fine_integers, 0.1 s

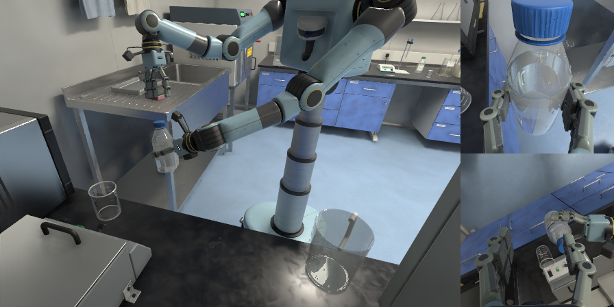R 635 -128 284, 1 25 -97, -40 89 22, 70. L 675 -12 128, 46 -75 -48, -87 -48 -8, 64. Camera 845 735 557, -44 -74 -51, -87 49 4
63477,-12797,28392,-6291,29970,3758,6974,67506,-1212,12791,20071,-12486,12606,6430

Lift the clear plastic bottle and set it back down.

63263,-13524,28531,-6305,30021,3743,6973,70127,2994,12127,21325,-10540,14124,5444
